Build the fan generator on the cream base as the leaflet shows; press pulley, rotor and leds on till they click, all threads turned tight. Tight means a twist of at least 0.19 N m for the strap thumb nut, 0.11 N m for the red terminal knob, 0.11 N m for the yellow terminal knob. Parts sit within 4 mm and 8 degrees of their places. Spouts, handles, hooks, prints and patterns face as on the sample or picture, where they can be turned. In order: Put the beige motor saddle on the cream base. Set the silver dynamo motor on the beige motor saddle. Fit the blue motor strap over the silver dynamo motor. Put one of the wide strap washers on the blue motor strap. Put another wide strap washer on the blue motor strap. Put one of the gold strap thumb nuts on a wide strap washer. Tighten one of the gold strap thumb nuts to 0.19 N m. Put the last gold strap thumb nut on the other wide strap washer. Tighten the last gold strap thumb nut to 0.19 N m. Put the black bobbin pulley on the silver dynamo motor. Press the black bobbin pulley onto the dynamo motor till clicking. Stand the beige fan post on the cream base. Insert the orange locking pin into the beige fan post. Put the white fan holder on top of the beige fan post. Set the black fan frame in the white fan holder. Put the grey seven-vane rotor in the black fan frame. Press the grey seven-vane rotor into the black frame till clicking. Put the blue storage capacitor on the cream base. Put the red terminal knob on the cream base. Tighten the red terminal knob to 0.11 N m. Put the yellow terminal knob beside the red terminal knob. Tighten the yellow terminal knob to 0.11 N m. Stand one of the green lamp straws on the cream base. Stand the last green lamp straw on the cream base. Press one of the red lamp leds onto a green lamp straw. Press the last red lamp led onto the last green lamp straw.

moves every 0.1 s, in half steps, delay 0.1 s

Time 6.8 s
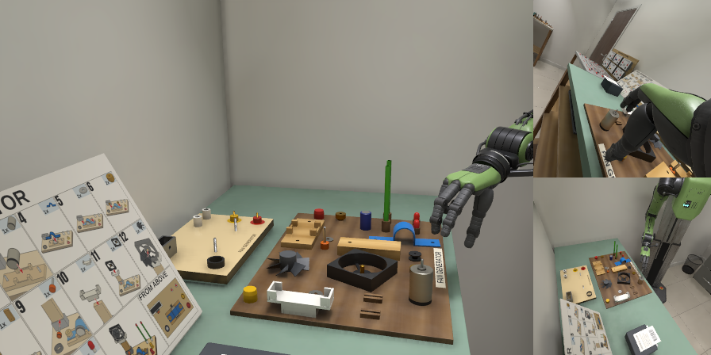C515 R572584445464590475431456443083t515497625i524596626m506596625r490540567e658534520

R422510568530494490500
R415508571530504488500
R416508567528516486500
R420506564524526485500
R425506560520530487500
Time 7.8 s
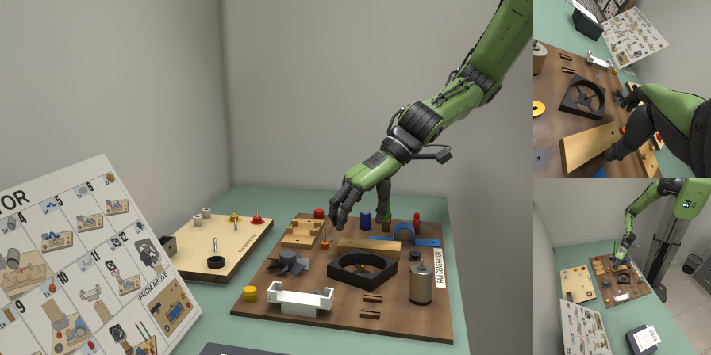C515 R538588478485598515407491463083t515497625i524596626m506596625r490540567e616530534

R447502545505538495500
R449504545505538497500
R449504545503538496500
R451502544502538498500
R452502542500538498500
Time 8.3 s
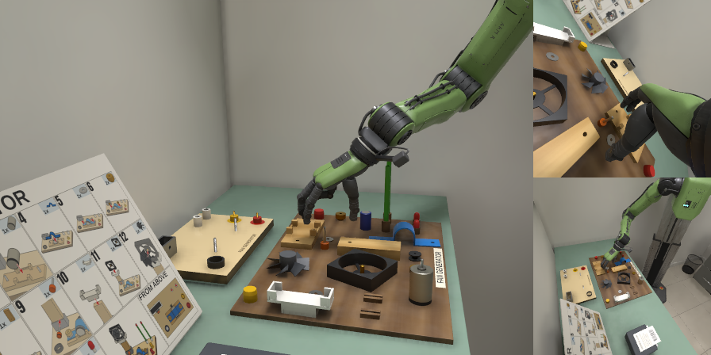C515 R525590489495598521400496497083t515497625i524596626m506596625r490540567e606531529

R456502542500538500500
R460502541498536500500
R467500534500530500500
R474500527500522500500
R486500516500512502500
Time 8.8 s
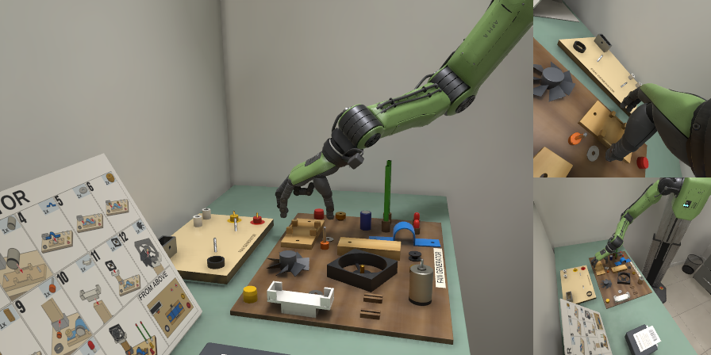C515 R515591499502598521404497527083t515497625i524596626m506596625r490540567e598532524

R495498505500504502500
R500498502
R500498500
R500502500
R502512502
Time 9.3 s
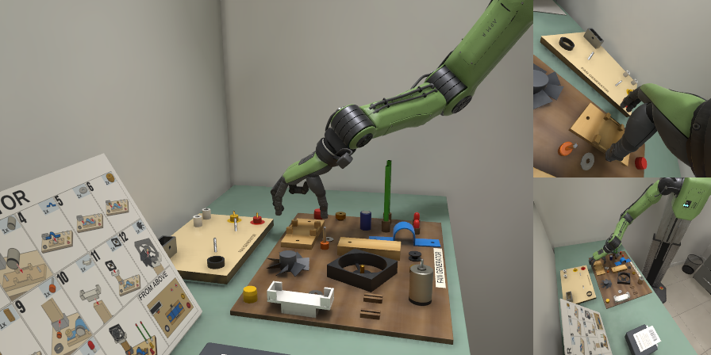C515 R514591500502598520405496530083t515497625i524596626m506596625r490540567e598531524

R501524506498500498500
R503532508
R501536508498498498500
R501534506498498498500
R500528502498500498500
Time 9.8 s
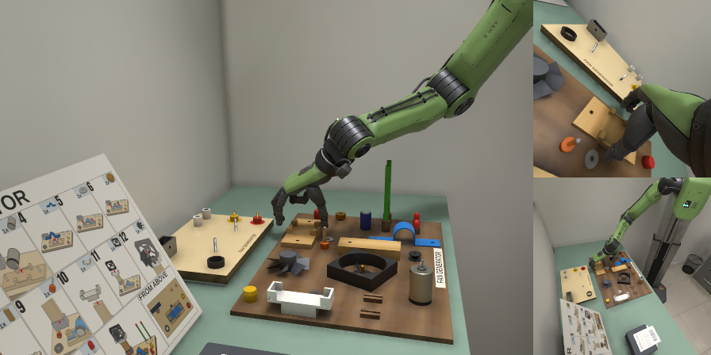C515 R514599502504598519405499530083t515497625i524596626m506596625r490540567e599533522

R500520500498500498500
R500516500
R500508500
hold
hold
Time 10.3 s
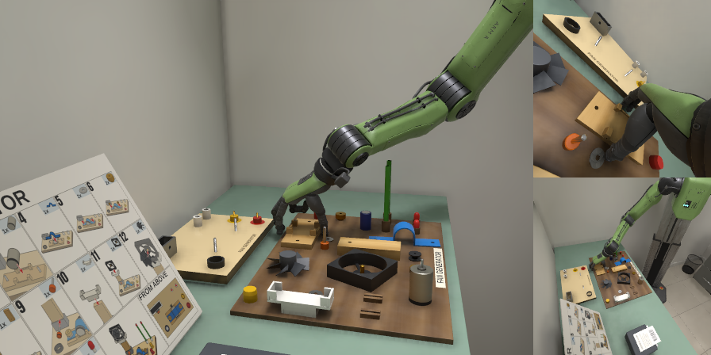C515 R514602502506598518404500530083t515497625i524596626m506596625r490540567e599534520

Rt500503500i500496500m500495500
hold
Rm500495500
Rt500503500i500496500m500495500
Rm500495500
Rt500503500i500496500m500495500
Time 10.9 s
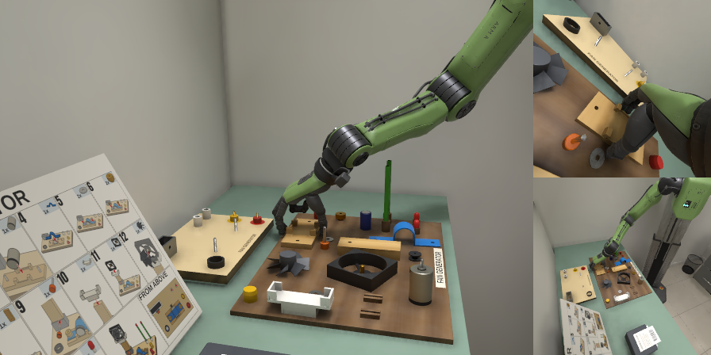C515 R514602502506598518404500530071t515502625i523589626m506587625r490540567e599534520

Ri500496500m500495500
Rt500502500m500495500
Rt500502500i500501500m500495500
Rm500495500
Rt500503500i500498500m500498500r500500499
Rt500515500i500492500m500493499r500500497
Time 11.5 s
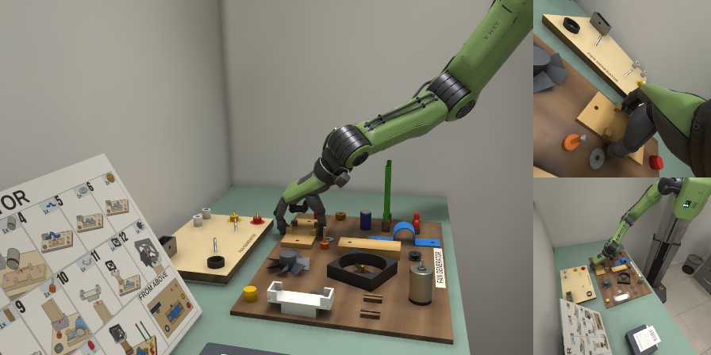C515 R514602502506598518404500530067t515504625i523589626m506582626r490540566e599534520

Rt501527498i499486499m500488497
Rt501528497i499485499m500486496r500500497
Rt500527497i499484499m500482496r500500497
Rm500480495r500500497
Rr500500497
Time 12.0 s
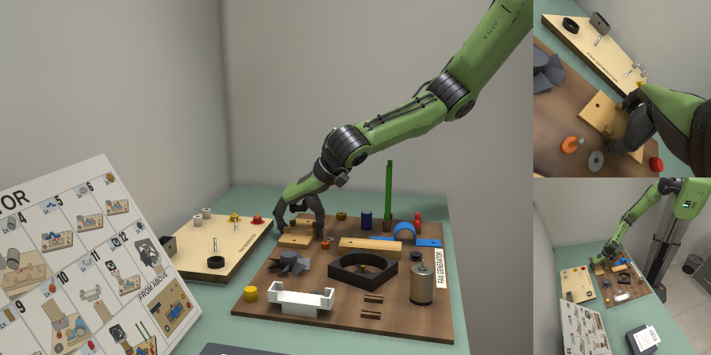C515 R514602502506598518405500530060t516509625i523585625m506584625r490540562e599534520

Rt500526496r500500497
R502500498
R495488495t499526496i500488499r500501497
R481470493502502502500
R460454486504502503500
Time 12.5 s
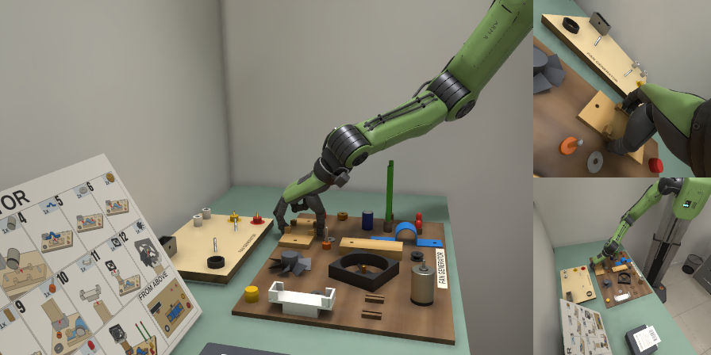C515 R513601502505598518405500530060t516507625i524583625m506582625r490541558e598534520

R436452479504502501500t500528496i499490499m500483496r500501499
R421452473504500499500
R415452472502498498500
R417450474t501528496r500501499
R419448474500498500500
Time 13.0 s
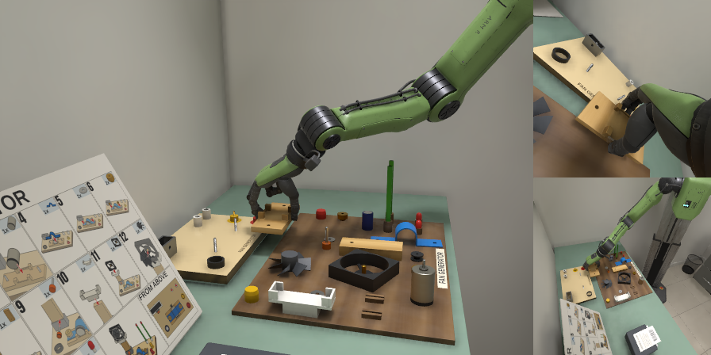C515 R495589496505598521405499530060t515507625i524583625m506582625r490542556e583531508

R423448475498498500500
R427452474496496499500
R437458477496496499500
R448462481
R467472487498498502500
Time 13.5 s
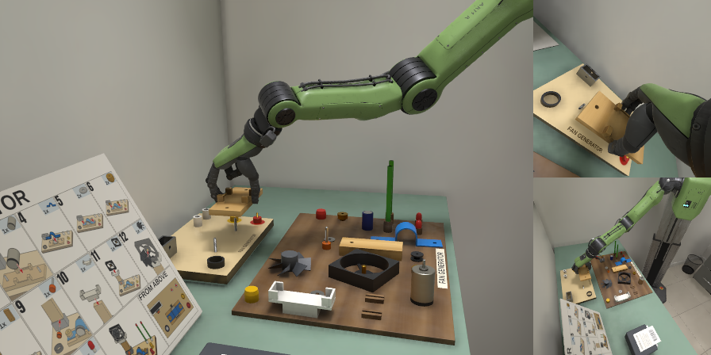C515 R476576489506598518404501528060t515507625i524583625m506582625r490543555e568523495

R487486494
hold
hold
hold
R500504500
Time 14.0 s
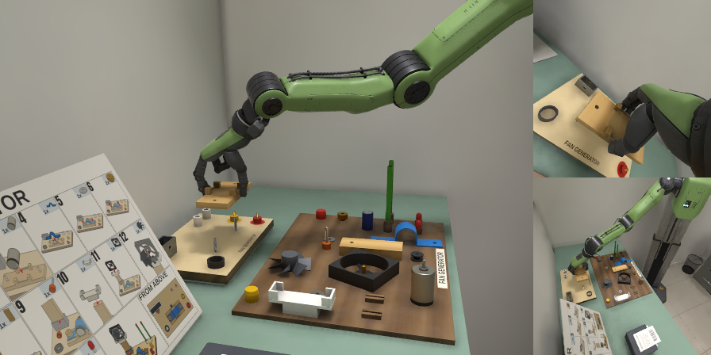C515 R474574489505598518404500527060t515507625i524583625m506582625r490543555e566522494

R500518500500500500500e500518500
R500536498e500536498
R500548498e500546498
R498546498t502528497m499482496e500544498
R500540500e500544500
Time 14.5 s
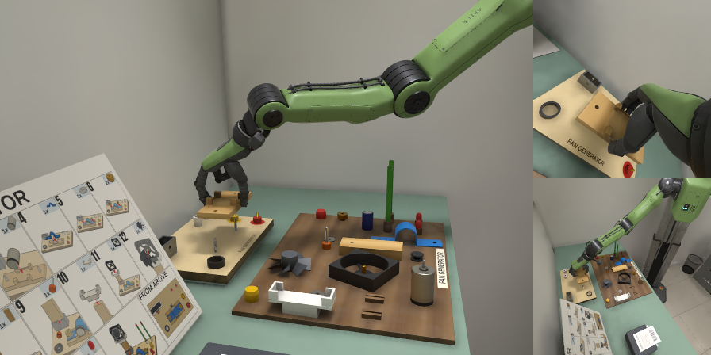C515 R474582489505598517404501527060t515507625i524583625m506582625r490543555e566530494

R500526500e500532502
hold
hold
R502498498
hold
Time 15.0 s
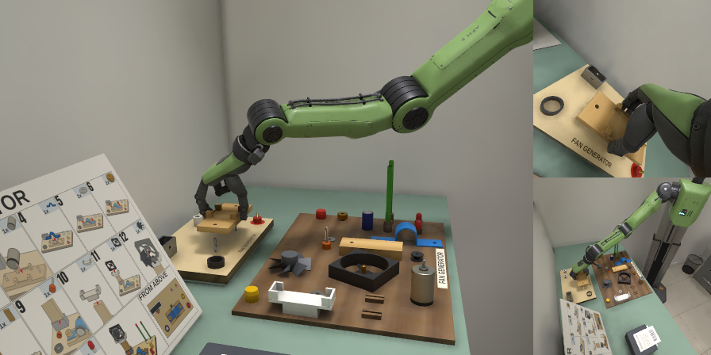C515 R474587489505598518404500527060t516507625i523583625m506582625r490543555e566534494

hold
R498498502
R496494501
R496494501
hold
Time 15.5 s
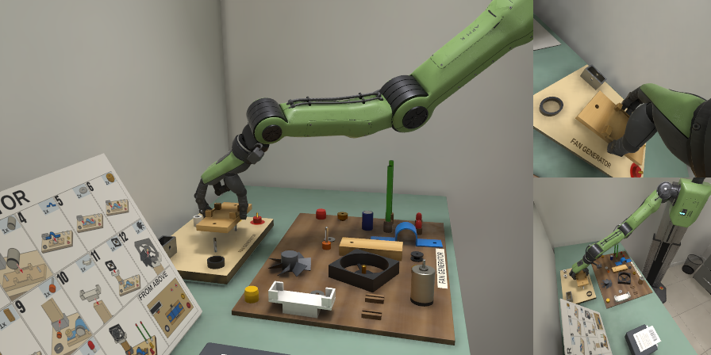C515 R473586489505598518404500527060t516507625i523583625m506582625r490543555e566534494

hold
R500498500
Rt500528496m500483496
hold
R500502500
R500514500e500514500
R500524498e500526500
R500524498e500528500
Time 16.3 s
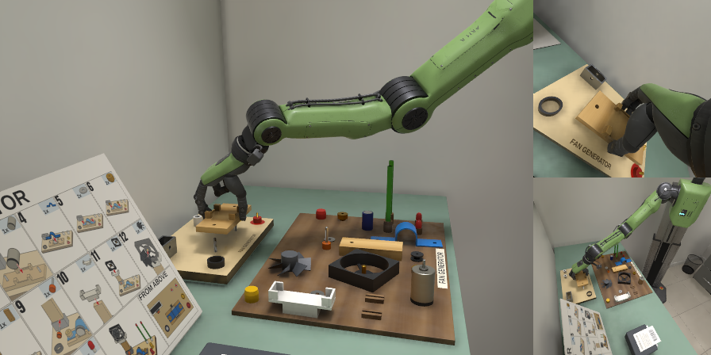C515 R473589489505598518404500527060t516507625i523583625m506582625r490543555e566537494

hold
R500500500
hold
hold
hold
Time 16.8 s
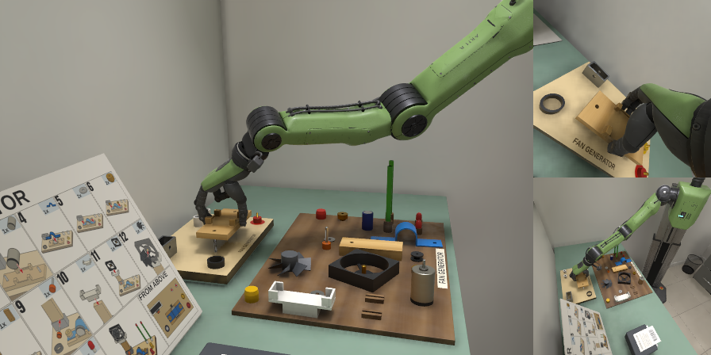C515 R473590489505598518404500527060t516507625i523583625m506582625r490543555e566538494

R500502500
R500508500t499528496e500508500
R502514498e500516500
R502516498e500518500
hold
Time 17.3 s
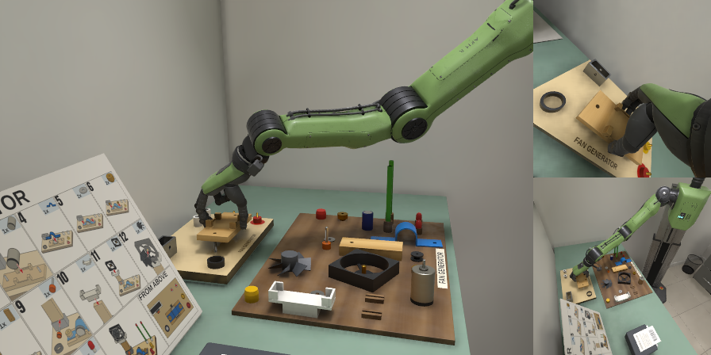C515 R473593489505598518404500527060t515507625i523583625m506582625r490543555e566541494

hold
hold
R500500500
R500510500e500512500
R500524498e500526500
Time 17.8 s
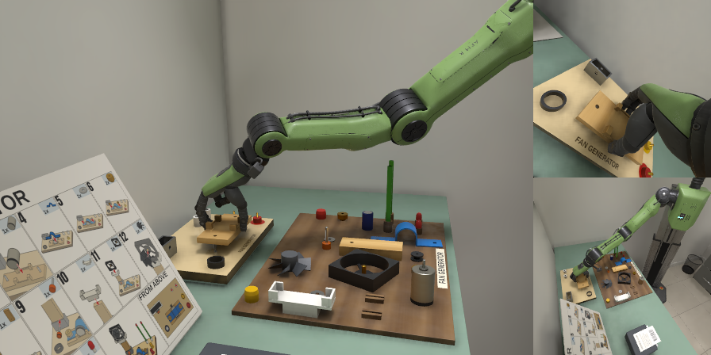C515 R473594489505598518404500527060t515507625i523583625m506582625r490543555e566541494

R500532498e500534500
R500524498e500526500
hold
hold
hold
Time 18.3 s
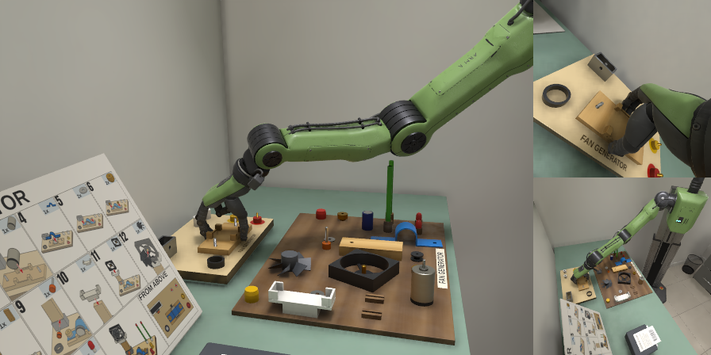C515 R473598489505598518404500527060t515507625i523583625m506582625r490543555e566546494

hold
R500500500t499524498i500492500m500485497
Rt500510500i500497500m500494499
Rt500499500i500501500m500501500
Rt500498500i500502500m500502500
Rt500497500i500503500m500503500
Rt500497500i500504500m500504500
Rt500493500i500510500m500509500r500499504
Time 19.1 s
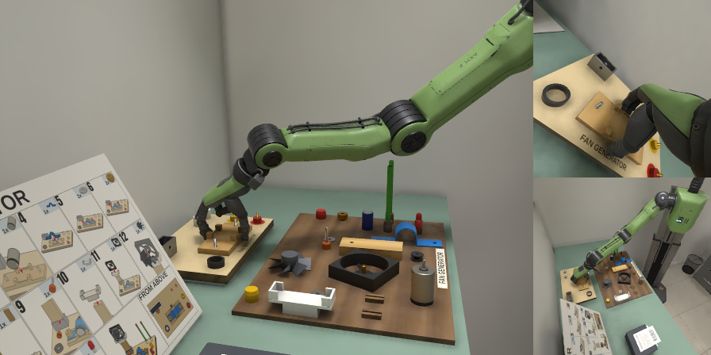C515 R473598489505598518404500527067t515504625i523586625m506586625r490543555e566546494

Rt500496500i500510500r500497506
Rt500498500i500508500r500497507
Rt500501500i500501500r500499506
Ri500498500r500500504
Ri500497500m501500500r500501503
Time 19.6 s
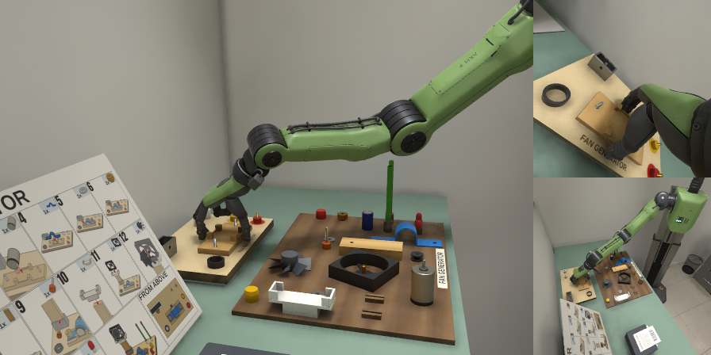C515 R473598489505598518404500527079t515500625i523595625m506594625r490540564e566546494

Rr500500502
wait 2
R500490500e500490500
R500474500e500476500
R500460500e500462500
R502460500e502460500
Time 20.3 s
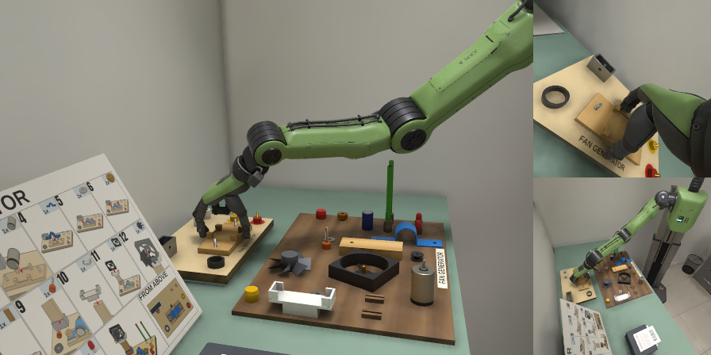C515 R473595489505598518404500527078t515500625i523593625m507593625r490540566e566542494

R502472500e502472500
hold
hold
hold
hold
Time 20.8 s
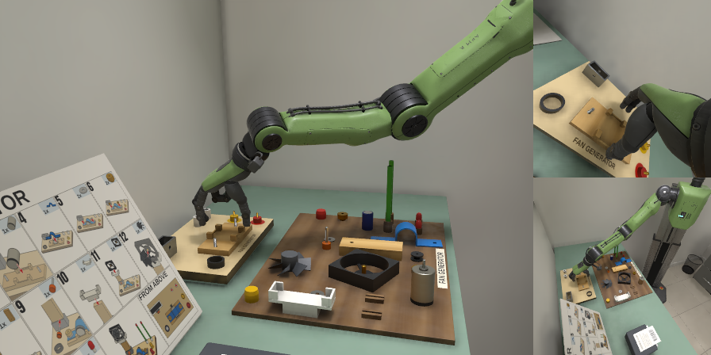C515 R473591489505598518404500527078t515500625i523593625m507593625r490540566e566538494

hold
R499478496
R497460492502500500500t500503500i500496500m500496500
R497452492t500511500i500488500m500488500
R499458492
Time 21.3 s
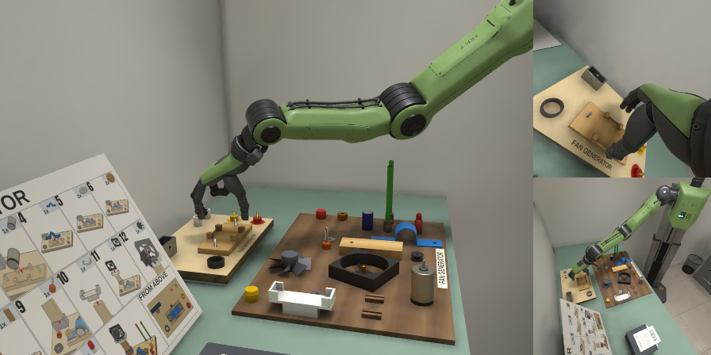C515 R473584488505598519404500527070t515503625i523589625m507589626r490540566e565538494

R499472496t500509500i500495500m500495500
Rt500503500i500498500m500497500
Rt500498500m500499500
Rt500505500i500495500m500495499r500500499
Rt500501500i500499500m500499500r500501500 B500500501
Rt500510499i500495500m500495499r500500499 B500500511
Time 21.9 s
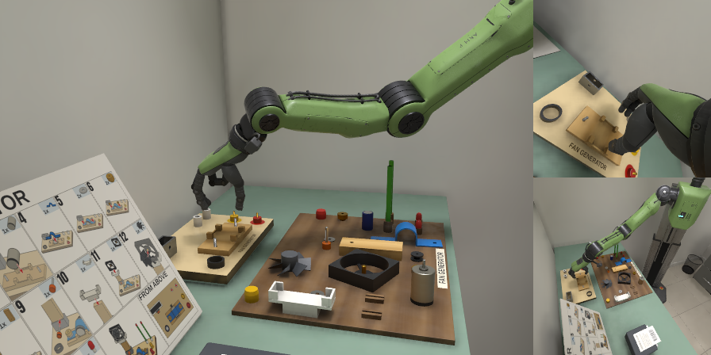C515 R472581487505598519404500527051t515513625i523580625m507579625r490540566e564537494

Rt500499500i500502500m500502500r500500501 B500500528
R501498496 B500500545
R501498494 B500500549
B500500539
B500500520
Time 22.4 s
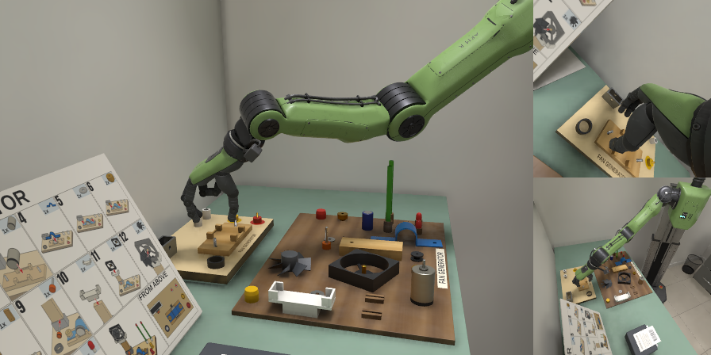C515 R470581463503598519401500515053t515513625i523581625m507581625r490540566e560537480

hold
R499500506
hold
hold
R500500498500500500500
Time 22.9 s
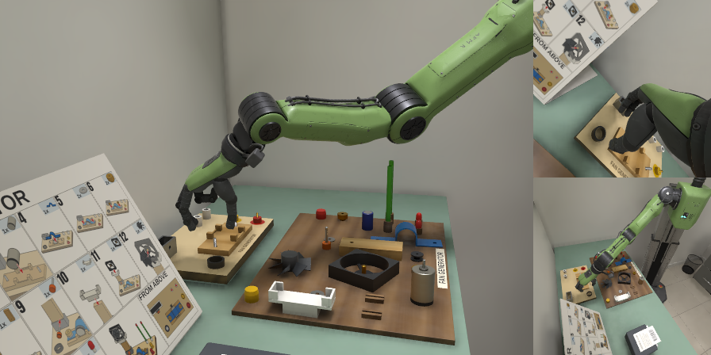C515 R470581460503598519401500514054t515512625i523581625m507581625r490540567e560537479

hold
hold
R511498495506490499500
R522498489512480500500
R532498486516472500500
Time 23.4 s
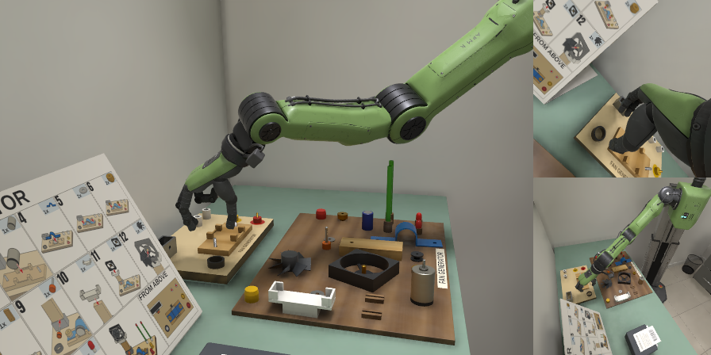C515 R472581459501597523400500507054t515512625i523581625m507581625r490540567e561538480

R536496487518468501500
R538496487518466503500
R536498485518466503500
R536498485518466504500
R536498485515466506500
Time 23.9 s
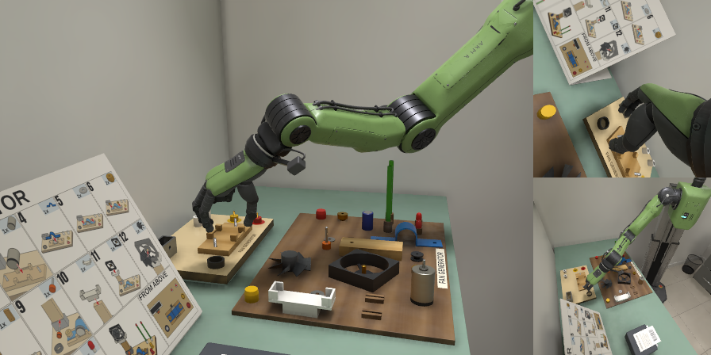C515 R481579456490592538403499477054t515512625i523581625m507581625r490540567e568545487

R536498487515466508500
R536498489515464510500
R536498489515464510500
R536500489515466510500
R536500489514466512500
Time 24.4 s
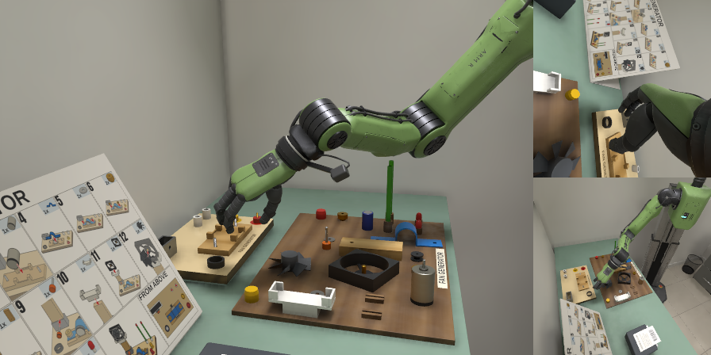C515 R488578454471585543413496450054t515512625i523581625m507581625r490540567e577549496

R536500489512466512500
R534498489512466512500
R534498491514466512500
R534500491514464512500
R536500491514464514500
